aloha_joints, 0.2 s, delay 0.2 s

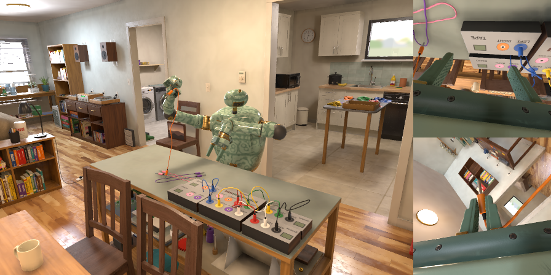R joints 126 34 -51 80 90 -78 -10, 671 -169 565, 89 43 -16, -37 47 -80, 13. L joints 118 30 -86 109 102 -88 78, 580 42 185, 49 -27 -83, 50 87 1, 93. Torso joints 185. Base. Camera 1964 737 758, -85 -45 -28, -46 89 -3
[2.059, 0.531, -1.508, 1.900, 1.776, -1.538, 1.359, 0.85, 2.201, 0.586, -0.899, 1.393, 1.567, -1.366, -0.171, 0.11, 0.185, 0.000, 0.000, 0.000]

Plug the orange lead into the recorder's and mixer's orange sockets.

[2.025, 0.368, -1.493, 1.934, 1.732, -1.487, 1.340, 0.85, 2.150, 0.623, -0.901, 1.474, 1.539, -1.343, -0.139, 0.00, 0.185, 0.000, 0.000, -0.001]
